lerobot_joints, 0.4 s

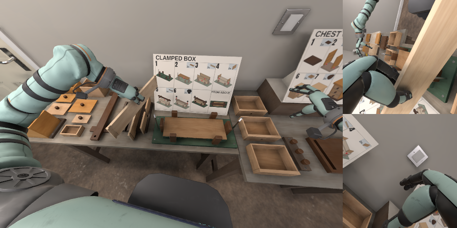R joints 1 68 9 127 50 -47 50, 493 -360 218, 57 8 -82, 81 11 58, 81, tips 13 -10 103, 18 89 104, 3 90 105. L joints 33 72 -8 128 129 -88 -29, 387 213 224, 37 -6 -93, 19 98 1, 4, tips 13 -28 104, 19 -44 106, 4 -45 105. Torso joints 253. Base. Head 12 48. Camera 126 16 549, 56 14 -81, 21 -98 -2
{"right_j1.pos": 1.0, "right_j2.pos": 68.4, "right_j3.pos": 9.3, "right_j4.pos": 126.7, "right_j5.pos": 50.0, "right_j6.pos": -47.3, "right_j7.pos": 49.6, "right_grip.pos": 100, "right_thumb_x.pos": 12.6, "right_thumb_y.pos": -10.4, "right_thumb_z.pos": 103.3, "right_index_x.pos": 17.8, "right_index_y.pos": 89.1, "right_index_z.pos": 104.2, "right_middle_x.pos": 3.5, "right_middle_y.pos": 89.7, "right_middle_z.pos": 105.2, "left_j1.pos": 33.3, "left_j2.pos": 71.9, "left_j3.pos": -8.2, "left_j4.pos": 128.2, "left_j5.pos": 129.1, "left_j6.pos": -87.6, "left_j7.pos": -28.6, "left_grip.pos": 5, "left_thumb_x.pos": 13.0, "left_thumb_y.pos": -27.7, "left_thumb_z.pos": 104.1, "left_index_x.pos": 18.9, "left_index_y.pos": -44.0, "left_index_z.pos": 105.7, "left_middle_x.pos": 3.5, "left_middle_y.pos": -45.0, "left_middle_z.pos": 105.1, "t1.pos": 253.1, "forward.pos": 0.0, "left.pos": 0.0, "turn_left.pos": 0.0, "pan.pos": 12.1, "tilt.pos": 48.0}

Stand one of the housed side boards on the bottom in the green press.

{"right_j1.pos": 0.8, "right_j2.pos": 68.4, "right_j3.pos": 9.4, "right_j4.pos": 126.8, "right_j5.pos": 50.0, "right_j6.pos": -47.1, "right_j7.pos": 49.5, "right_grip.pos": 100, "right_thumb_x.pos": 12.6, "right_thumb_y.pos": -10.3, "right_thumb_z.pos": 103.3, "right_index_x.pos": 17.8, "right_index_y.pos": 89.0, "right_index_z.pos": 104.3, "right_middle_x.pos": 3.4, "right_middle_y.pos": 89.6, "right_middle_z.pos": 105.3, "left_j1.pos": 51.1, "left_j2.pos": 57.1, "left_j3.pos": -25.8, "left_j4.pos": 120.8, "left_j5.pos": 130.4, "left_j6.pos": -94.1, "left_j7.pos": -33.0, "left_grip.pos": 0, "left_thumb_x.pos": 13.9, "left_thumb_y.pos": -40.8, "left_thumb_z.pos": 99.6, "left_index_x.pos": 16.7, "left_index_y.pos": -34.9, "left_index_z.pos": 101.8, "left_middle_x.pos": 3.8, "left_middle_y.pos": -40.2, "left_middle_z.pos": 102.8, "t1.pos": 253.7, "forward.pos": 0.1, "left.pos": -0.1, "turn_left.pos": 0.0, "pan.pos": 12.0, "tilt.pos": 48.0}
